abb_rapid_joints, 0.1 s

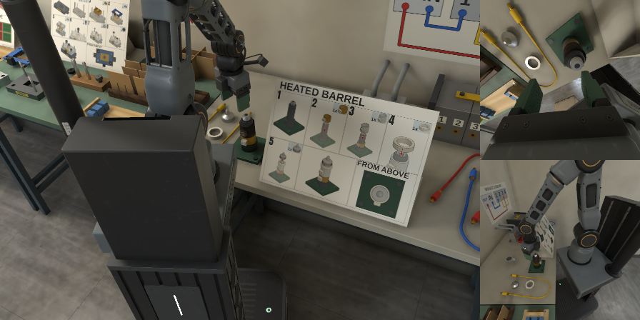R joints 18 6 139 0 34 27, 337 -91 1002, 1 0 -100, -71 -70 -1, 68. Torso joints 575. Base. Camera -715 -283 1769, 71 14 -69, 10 -99 -10
MoveAbsJ [18.4,6.2,139.2,0.4,34.2,26.8], vmax, fine, tool0;
g_MoveTo 67.8;
Set_torso [575.1];
Set_base [0.0,0.0,0.0];

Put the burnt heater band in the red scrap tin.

MoveAbsJ [23.5,9.0,140.5,-0.4,30.2,4.8], vmax, fine, tool0;
Set_base [0.1,0.0,0.0];
